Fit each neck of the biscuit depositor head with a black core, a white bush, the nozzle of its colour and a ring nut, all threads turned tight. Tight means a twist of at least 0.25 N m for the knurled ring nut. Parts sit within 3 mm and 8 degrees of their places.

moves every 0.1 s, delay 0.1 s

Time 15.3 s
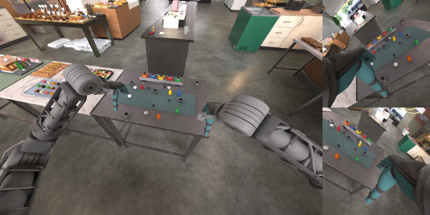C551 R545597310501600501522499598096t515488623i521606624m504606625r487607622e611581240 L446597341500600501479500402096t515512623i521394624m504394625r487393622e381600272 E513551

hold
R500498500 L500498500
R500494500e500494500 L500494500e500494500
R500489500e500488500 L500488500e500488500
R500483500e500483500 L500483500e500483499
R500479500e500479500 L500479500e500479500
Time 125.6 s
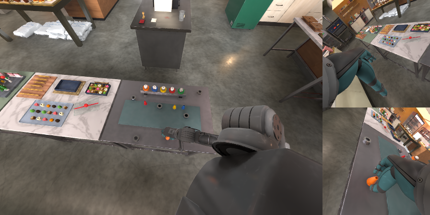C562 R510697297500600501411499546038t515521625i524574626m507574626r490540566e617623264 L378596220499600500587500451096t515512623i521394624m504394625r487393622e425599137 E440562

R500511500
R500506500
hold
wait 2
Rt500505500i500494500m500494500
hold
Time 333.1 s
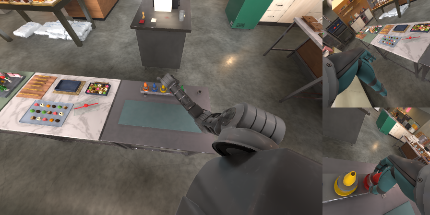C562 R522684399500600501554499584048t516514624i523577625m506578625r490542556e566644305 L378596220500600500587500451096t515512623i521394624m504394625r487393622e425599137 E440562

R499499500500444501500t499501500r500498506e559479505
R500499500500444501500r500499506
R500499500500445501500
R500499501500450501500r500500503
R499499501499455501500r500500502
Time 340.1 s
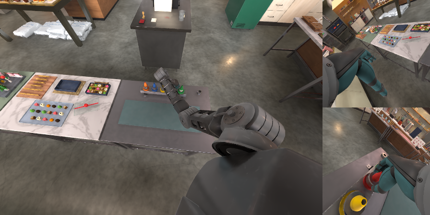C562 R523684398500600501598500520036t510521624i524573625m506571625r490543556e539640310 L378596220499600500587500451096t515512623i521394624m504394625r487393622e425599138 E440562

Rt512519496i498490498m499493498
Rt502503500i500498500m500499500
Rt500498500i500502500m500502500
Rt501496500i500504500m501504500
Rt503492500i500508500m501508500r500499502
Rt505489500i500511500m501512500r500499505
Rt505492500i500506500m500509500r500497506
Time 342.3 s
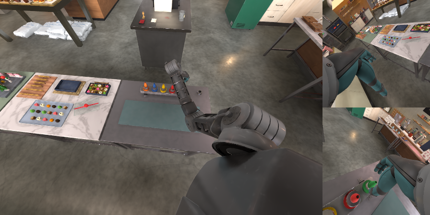C562 R540664400499600501588500547057t515511624i524583625m506583625r490540566e548644306 L378596220500600500587500451096t515512623i521394624m504394625r487393622e425599137 E440562

R550511502500476500500e547505478
R546523501500478500500e543503476
R543531501500480500500
R542535501500481500500
R541536501500481500500
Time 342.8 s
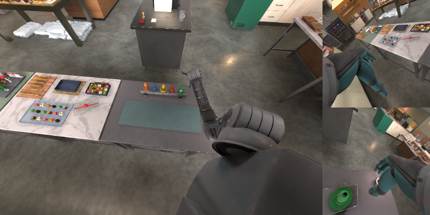C562 R565675401500600501561499579057t515511624i524583625m506583625r490540566e572646295 L378596220500600500587500451096t515512623i521394624m504394625r487393622e425599137 E440562

R541536501501481500500
R538534501501483500500
R530530500500486500500
R520526500500490500500
R510522500501495500500
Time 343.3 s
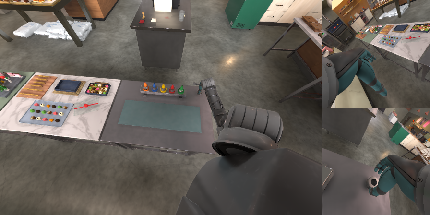C562 R584693402500600501534499594057t515511624i524583625m506583625r490540566e588643287 L378596220500600500587500451096t515512623i521394624m504394625r487393622e425599137 E440562

R504517500
R500512500500499500500
R500507500
hold
hold
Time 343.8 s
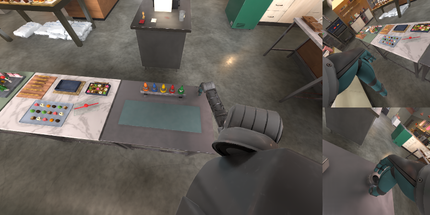C562 R586700402500600501530499595057t515511624i524583625m506583625r490540566e590643287 L378596220499600500587500451096t515512623i521394624m504394625r487393622e425599137 E440562

hold
Rt500505500i500495500m500495500
hold
Rt500505500i500495500m500495500
Rt500504500i500495500m500495500
Rt500504500i500495500m500495500
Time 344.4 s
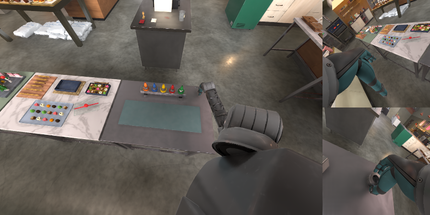C562 R586700402500600501530499595047t515516624i524578625m506578625r490540566e590643287 L378596220499600500587500451096t515512623i521394624m504394625r488393622e425599137 E440562

Rt500504500i500495500m500495500
Ri500495500m500495500
Rt500501500i500499500m500499500
Rt500510499i499496499m500496499r500500499
Rt501518496i499492498m500493497r500500497
R500498500t502522495i499490498m500490497
R499493500i499490498r500500497
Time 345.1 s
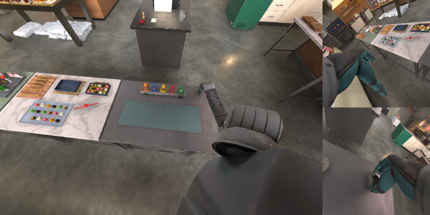C562 R586700402500600501530499595039t515519624i524573625m506573625r490540564e590643287 L378596220499600500587500451096t515512623i521394624m504394625r487393622e425599137 E440562

R496486500500498500500t502521496i498488498m499488497r500500497
R489477500500493501500
R480469499500488501500r500500497e515493499
R471465498500483500500e518491500
R465465497500479500500t501522495i499489498m500490497r500501497
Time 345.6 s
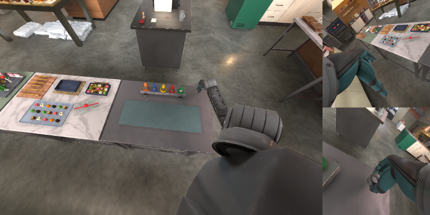C562 R580689401500600501518499598038t516519624i523572626m505572625r490540560e593641286 L378596220499600500587500451096t515512623i521394624m504394625r487393622e425599137 E440562

R462465497500478500500
R462465496500478500500
R461466496500477500500r500501498
R460469496500476501500
R459473497499476501500
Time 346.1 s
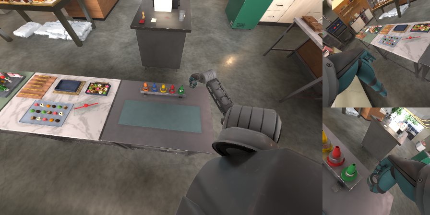C562 R559670398500600502476498597038t515519624i524572626m506572625r490542557e601635290 L378596220499600500587500451096t515512623i521394624m504394625r487393622e425599137 E440562

R461482497499477500500
R465496497500480500500
R474509497500485501500
R487517497500492501500
R496518499500497500500
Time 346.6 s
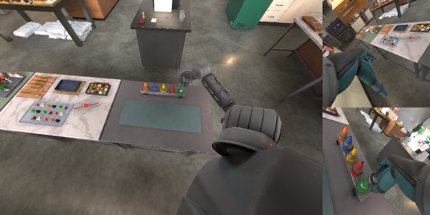C562 R541667396500600502443499582038t515519624i524572626m506572625r490542556e603631299 L378596220499600500587500451096t515512623i521394624m504394625r487393622e425599137 E440562

R499514500
R500508500
hold
hold
hold
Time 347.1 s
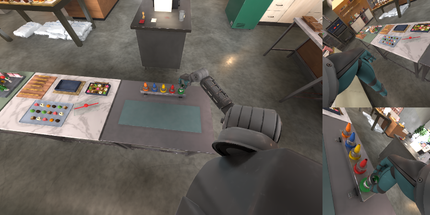C562 R541672396500600502442499582038t515519624i524572626m506572625r490542556e602632299 L378596220499600500587500451096t515512623i521394624m504394625r487393622e425599137 E440562

R499503502t500522495r499501500
R499508502
R499511501
R499513500
R500513500
R500511500
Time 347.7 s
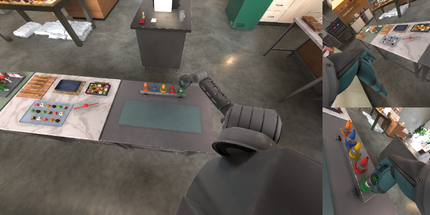C562 R540677397500600501443499582038t514519624i524572626m506573625r489543556e601633299 L378596220499600500587500451096t515512623i521394624m504394625r487393622e425599137 E440562

R500508500
R500506500
R500505500
R500503500
hold
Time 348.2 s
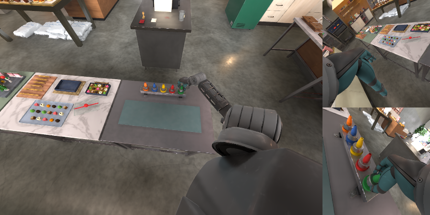C562 R540681397500600502443499582038t514519624i524571626m505572625r489543556e600634298 L378596220499600500587500451096t515512623i521394624m504394625r487393622e425599137 E440562

hold
R501501501500511500500t502527493i499488497m500489497
R501501501500523500500t502528492m500488496
R501501501500533500500t502529492
R501501501500539500500t503529492i498488497
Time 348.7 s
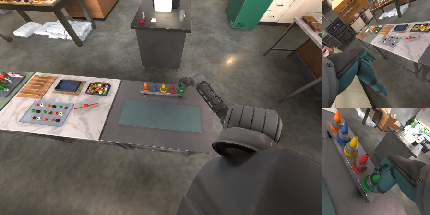C562 R541681397500600502462498592038t514519624i525571626m506572625r489543556e597637295 L378596220499600500587500451096t515512623i521394624m504394625r487393622e425599137 E440562

R501501500500543500500t503528493
R501501500500544500500
R500501500500543500500e457511503
R501501500500540499500t504529492e470504512
R501501500500526499500
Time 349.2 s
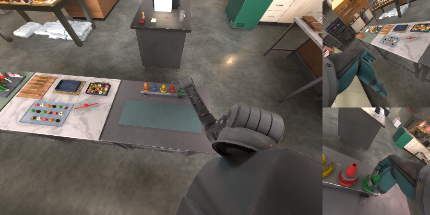C562 R541681397499600502537499593038t513519624i524571625m506572625r489543556e574647290 L378596220499600500587500451096t515512623i521394624m504394625r487393622e426599137 E440562

hold
hold
hold
Rt504522495i498491497m500491497
R500502500500499500500t501507499i499497499m500497499
R500502500500494500500t500499500i500501500m500501500
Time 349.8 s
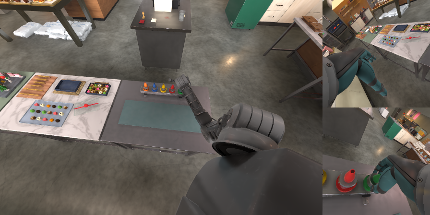C562 R541681397500600502551499586038t514519624i524571625m506572625r489543556e570647292 L378596220499600500587500451096t515512623i521394624m504394625r487393622e425599137 E440562

R500502500500486500500t500497500i500503500m500503500
R500502500499470500500t500496500i500505500m500505500e537492497
R501501500499454500500t500496500i500507500m500506500r500498504
R502499500500445500500t501498500i500505500m501503500r500499505
R500499500501444501500t501501500i500502500r500499505
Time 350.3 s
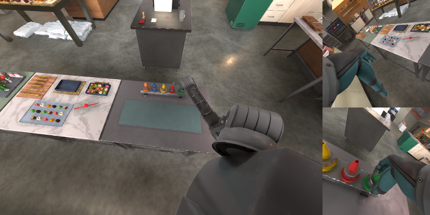C562 R541682397500600501510499599048t514514624i524576625m505577625r489543557e584644292 L378596220499600500587500451096t515512623i521394624m504394625r487393622e426599137 E440562

R500499500500447501500r501499506
R500498501500450501500
R500498501500452501500r500499504
R500499501500453501500e510473533
R500500500500452500500r500500501
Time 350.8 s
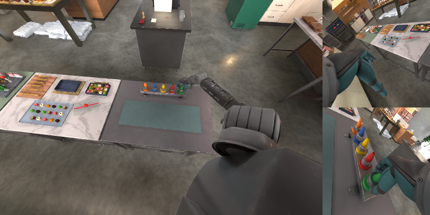C562 R541682397500600502424499565048t515515624i524579625m506578625r490541565e608625305 L378596220500600500587500451096t515512623i521394624m504394625r487393622e425599137 E440562

R499499500500449500500
R499499500499447500500
R499499501499445500500
R499500500500444500500
R499500500500444500500
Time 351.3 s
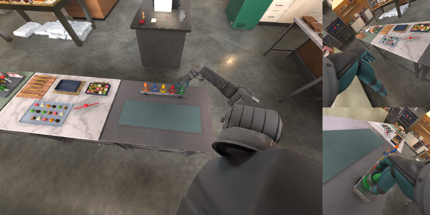C562 R541682397500600502403500476048t515515624i524579625m506578625r490541566e599616326 L378596220499600500587500451096t515512623i521394624m504394625r488393622e425599137 E440562

R500499500499451500500
R501498501500471500500
R501500500500490499500
hold
hold
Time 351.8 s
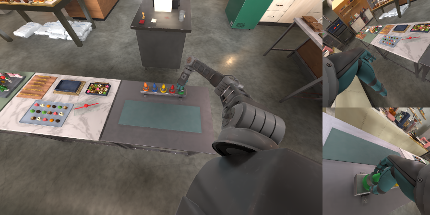C562 R541682397499600502439501420048t515515624i524579625m506578625r490541566e584611339 L378596220499600500587500451096t515512623i521394624m504394625r487393622e426599137 E440562

hold
Rt500502500i500498500m500498500
R500500499500501500500t500505500i500495500m500495500
hold
R500500500500502500500t500505500i500495500m500495500
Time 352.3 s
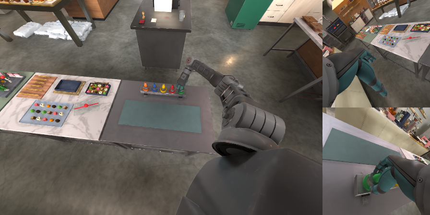C562 R541682397500600502439501421043t515518624i524576625m506575625r490541566e584611339 L378596220499600500587500451096t515512623i521394624m504394625r487393622e425599137 E440562

R500500500500504500500t500499500i499500500m500499500
R500501500500509500500t501509498i499496499m500496499r500500499
R499501500500527500500t502520495i499491498m500492497r500500497
R499501499500545500500t503528492i499487497m499488496
R501501499500555500500t503527493r500500497
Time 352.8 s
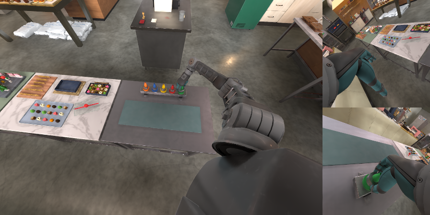C562 R541682397500600502419501442038t514520624i524573625m507572624r490541564e589612335 L378596220499600500587500451096t515512623i521394624m504394625r487393622e426599137 E440562

R500500499500557501500t505527493i498487498m499489497r500500497
R500500499501556501500m500489497
R499500499501554501500r500500497e519521454
R499500499501551501500t506527493i499487497r500501497e508525457
R499500499501549501500
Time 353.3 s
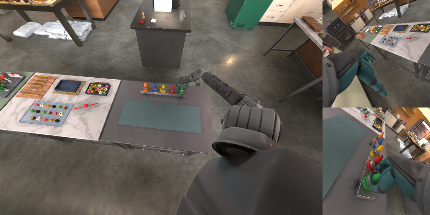C562 R541682397500600501408500538037t513520624i523573625m506572625r490541560e607620314 L378596220500600500587500451096t515512623i521394624m504394625r487393622e425599137 E440562

R499500500500548501500e492525468
R498501500500548501500r500501498
R498501500501549500500
R498500500501552499500
R498500500500555500500
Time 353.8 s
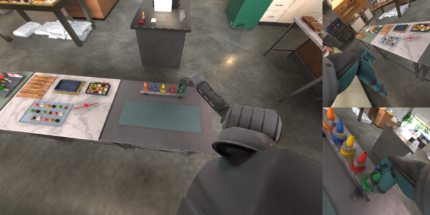C562 R541682397500600501472499596037t514520624i524573625m506571625r490542557e600635297 L378596220499600500587500451096t515512623i521394624m504394625r487393622e425599137 E440562

R497501501501557500500
R497501501501557499500
R498500501500556499500e441509515
R498500502500556500500
R499500502500556499500e445495528
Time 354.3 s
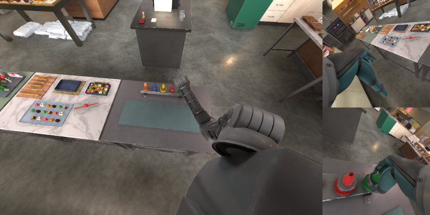C562 R542682397499600501569500573037t513520624i524572625m506571625r490542556e568647294 L378596220499600500587500451096t515512623i521394624m504394625r487393622e425599138 E440562

R498500502500549499500
R499500502500529499500
Rt508528492r500501499
hold
hold
